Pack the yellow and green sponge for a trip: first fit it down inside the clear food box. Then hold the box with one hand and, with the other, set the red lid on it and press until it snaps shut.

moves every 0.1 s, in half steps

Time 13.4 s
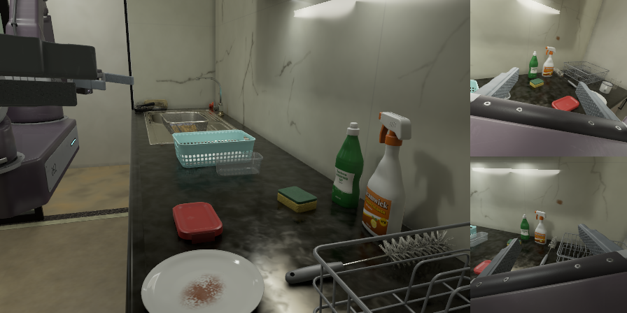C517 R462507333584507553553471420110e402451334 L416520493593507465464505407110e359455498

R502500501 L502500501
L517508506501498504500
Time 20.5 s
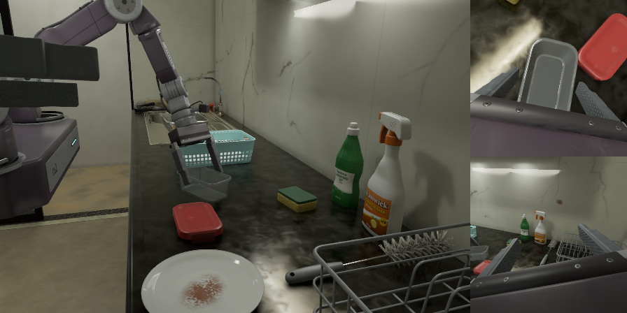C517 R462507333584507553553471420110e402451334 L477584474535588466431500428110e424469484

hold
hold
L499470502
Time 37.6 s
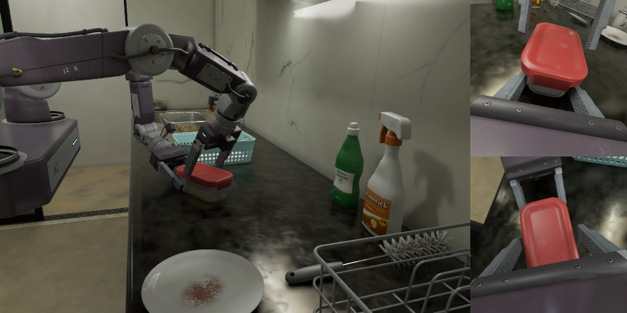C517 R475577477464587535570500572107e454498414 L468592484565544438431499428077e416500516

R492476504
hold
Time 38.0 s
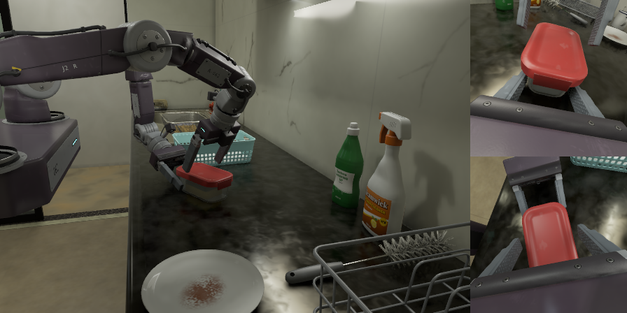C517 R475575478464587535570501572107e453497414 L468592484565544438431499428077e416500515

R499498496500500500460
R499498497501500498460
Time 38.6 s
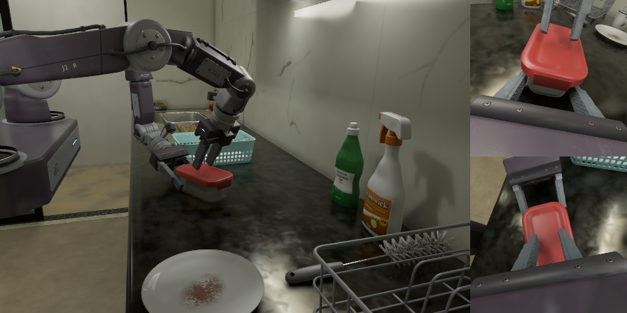C517 R475575477464587534570500572038e453497414 L468592484565544438431499428077e416500515

hold
R499500497
R499508497
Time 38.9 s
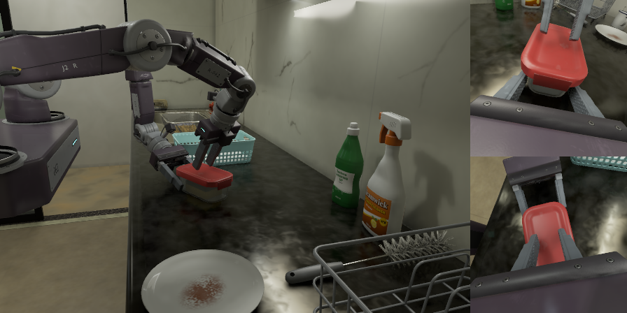C517 R475575477464587534570500572038e453497414 L468592484565544438431499428077e416500515

R499518497
R499522497
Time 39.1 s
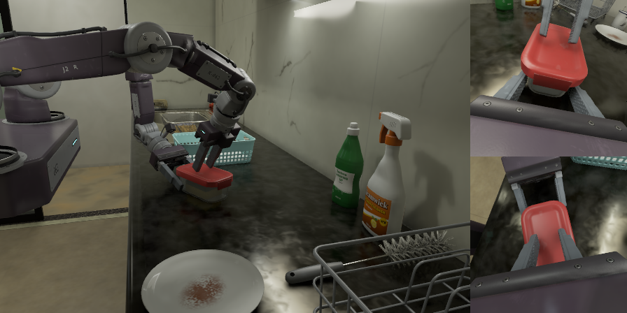C517 R475577477464587534570501572038e453498414 L468592484565544438431499428077e416500515

R499520497
R497520497
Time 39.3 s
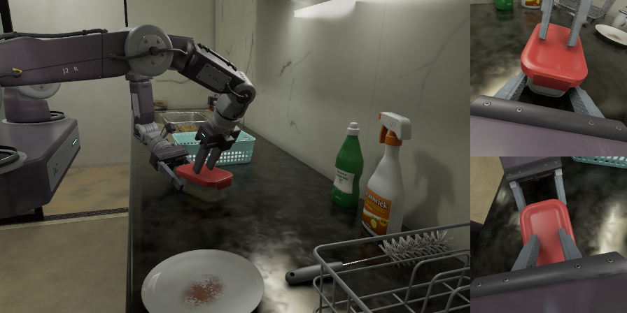C517 R475578477464587535570500572038e453499414 L468592484565544438431499428077e416500515

R497526497
hold
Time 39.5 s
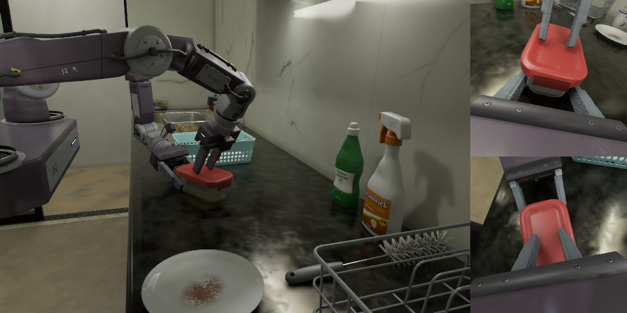C517 R475578477464586535570500572038e454499414 L468592484565544438431499428077e416500515

R499526497
hold
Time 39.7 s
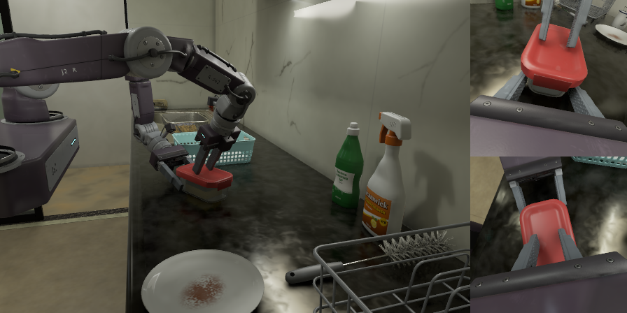C517 R475578477464586535570500572038e454500414 L468592484565544438431499428077e416500515

hold
R499500497 L499498497500500500533
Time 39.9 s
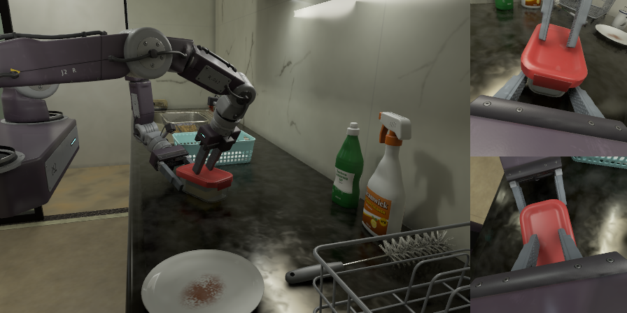C517 R475578477464586535570500572038e454500414 L468592484565544438431499428077e416500515

R499472496498500499540
R497442484500500500540
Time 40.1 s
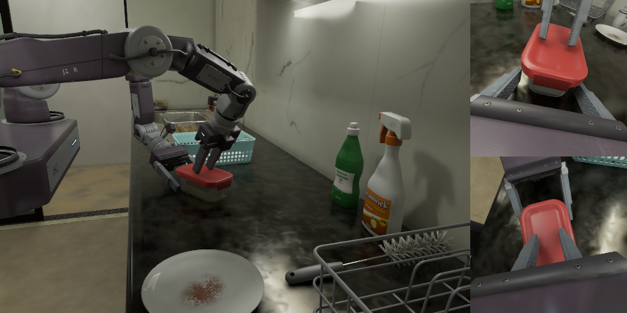C517 R475578477464586535570501572038e453498414 L468592484565544438431499428101e416500515

R494422468501500498540
R488420451501500498533
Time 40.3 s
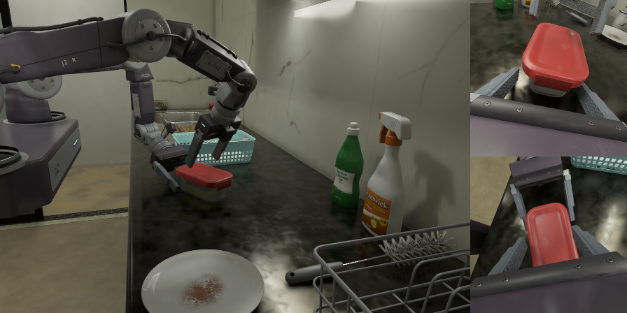C517 R475569475464587535570500572087e452490412 L468592484565544437431499428110e416499515

R485426441 L496496501501498498500
R487442447 L487486512503492499500
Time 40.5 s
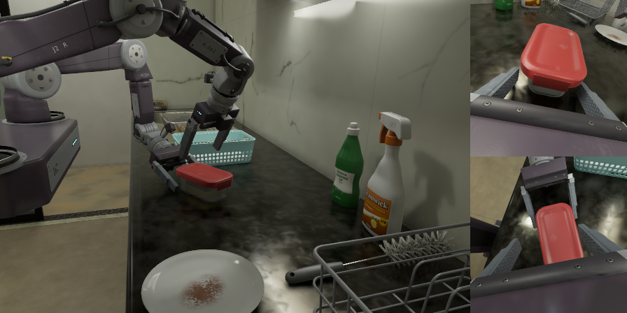C517 R474561469465587535570499571110e450480408 L468592484565544438431500428110e415499516

R491458461 L476474525502488501500
R494476476 L467464533500484500500
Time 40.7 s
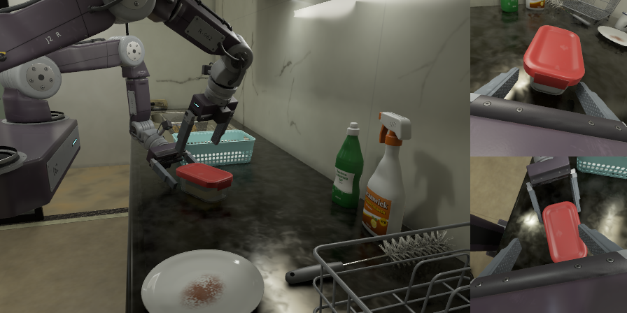C517 R473558466465587535570499572110e449475405 L466590485567544440434500425110e412496517

L466458535500482500500
L469450533500480500500
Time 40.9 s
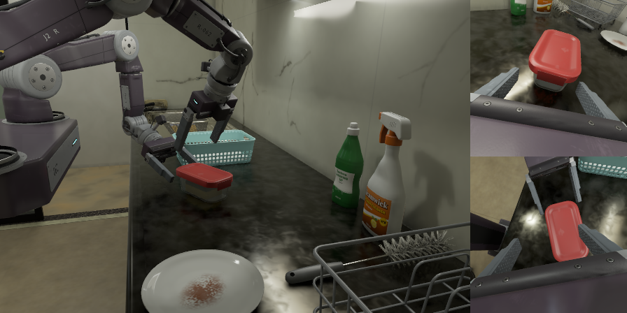C517 R473556464465587535570500572110e448474404 L463586489571544445438500421110e408492518

L470446532500480500500
L476452525500484500500
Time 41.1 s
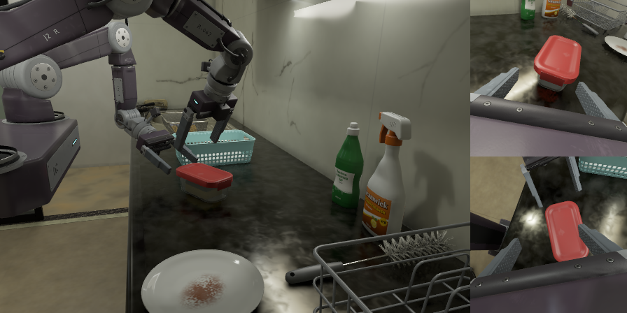C517 R472556464464587535570500572110e448475405 L459580494576544452446500416110e403486519

L483464517500488500500
L491480507
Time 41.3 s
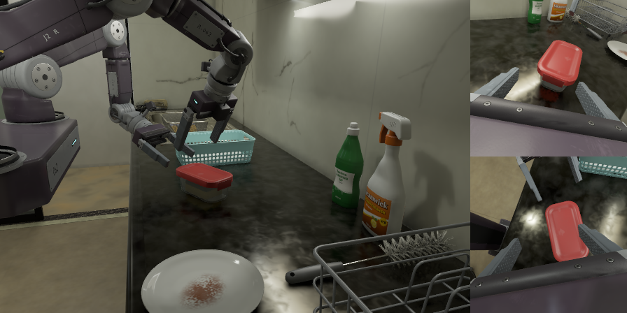C517 R472556464464587535570500572110e448475405 L457576496578544455450500413110e400482518

hold
hold
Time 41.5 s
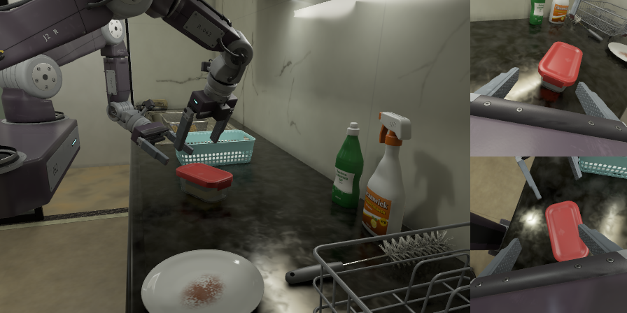C517 R472556464464587535570500572110e448475405 L457575497578544456451500413110e399482518

hold
hold
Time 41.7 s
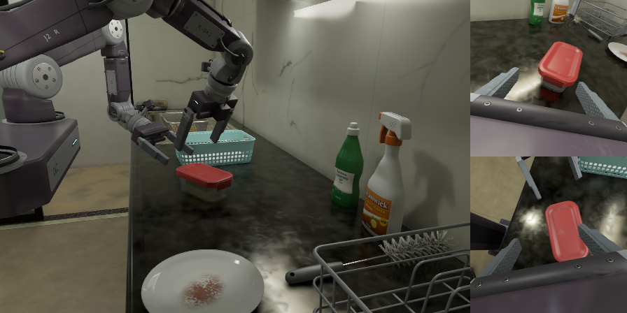C517 R473556464464587535570500572110e448475405 L457575497578544456451500413110e399482518

hold
hold
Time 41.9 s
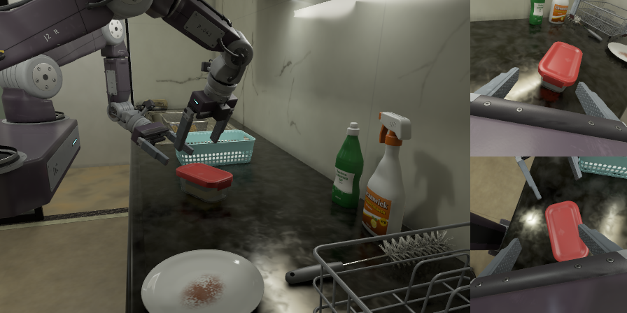C517 R472556464464587535570500572110e448475405 L457575497578544456450500413110e399482518

hold
hold
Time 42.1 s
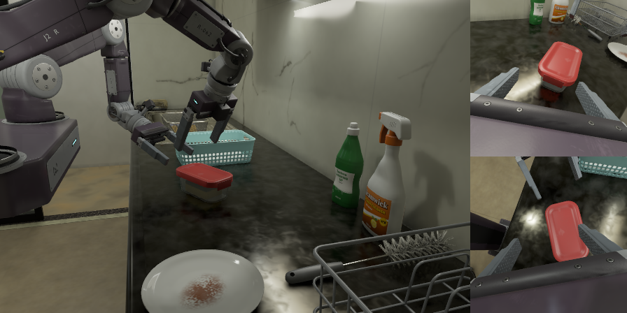C517 R472556464464587535570500572110e448475405 L457575497578544456450500413110e399482518

hold
hold
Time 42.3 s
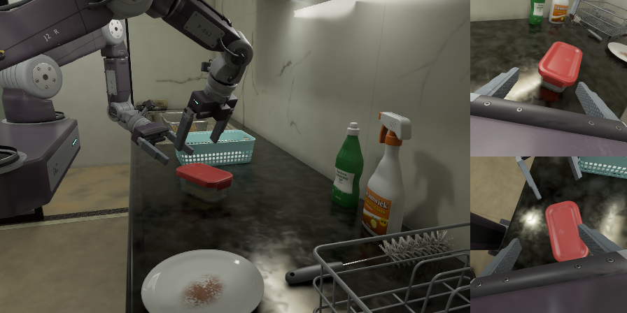C517 R472556464464587535570500572110e448475405 L457575497578544456450500413110e399482518

done
